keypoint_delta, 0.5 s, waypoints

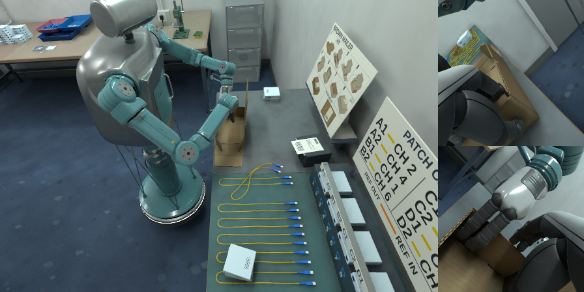R 23 754 929, 13 97 20, 16 -22 96, 83, tips 15 -1 124, 21 98 125, 4 97 125. L -28 790 987, -1 100 -7, 11 7 99, 5, tips 16 -42 122, 21 -62 125, 4 -62 125. Base. Camera 1621, -5 73 68, 100 7 0

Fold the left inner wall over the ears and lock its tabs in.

R502514498499495509495507479t500499500i501492501m501492501 L501501500500501505498500496t500501500i500499500m500498500 B500500500
